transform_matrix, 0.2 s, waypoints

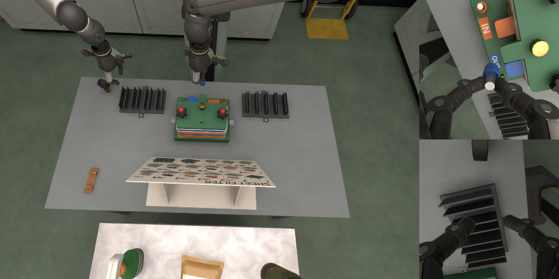R 298 -345 123, -3 0 -100, -99 14 3, 33, tips 0 -26 145, 23 102 130, 0 25 147, -23 102 129. L 350 -2 215, -6 3 -100, 93 -36 -7, 5, tips 0 13 144, 23 -77 145, 0 -9 146, -23 -87 141. Base. Camera 869 26 906, -37 1 -93, -3 100 3
right matrix: -0.139 -0.990 -0.029 0.298 -0.990 0.139 0.002 -0.345 0.002 0.029 -1.000 0.123; gripper: 0.033; thumb: 0.000 -0.026 0.145; index: 0.023 0.102 0.130; middle: 0.000 0.025 0.147; ring: -0.023 0.102 0.129
left matrix: 0.365 0.929 -0.060 0.350 0.931 -0.364 0.031 -0.002 0.007 -0.067 -0.998 0.215; gripper: 0.005; thumb: 0.000 0.013 0.144; index: 0.023 -0.077 0.145; middle: 0.000 -0.009 0.146; ring: -0.023 -0.087 0.141
base: 0.000 0.000 0.000

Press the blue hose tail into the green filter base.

right matrix: -0.268 -0.963 -0.005 0.288 -0.963 0.268 0.004 -0.429 -0.002 0.006 -1.000 0.114; index: 0.023 0.101 0.130
left matrix: 0.542 0.838 -0.068 0.353 0.841 -0.540 0.041 -0.084 -0.002 -0.079 -0.997 0.175; gripper: 0.000; thumb: 0.000 0.001 0.138; middle: 0.000 0.011 0.136; ring: -0.023 -0.088 0.140
